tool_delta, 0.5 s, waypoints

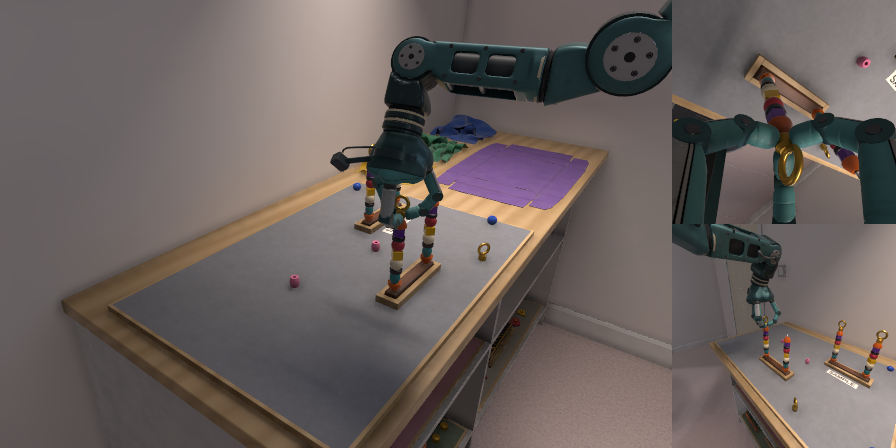R 114 342 714, 11 97 20, 46 -23 86, 11, tips 0 -14 136, 12 7 136, -12 7 136. Base. Camera 510, 1 44 90, 100 -2 0

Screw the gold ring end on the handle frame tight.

R497499500500471627489t500506497i491495494m510495493 B500500500
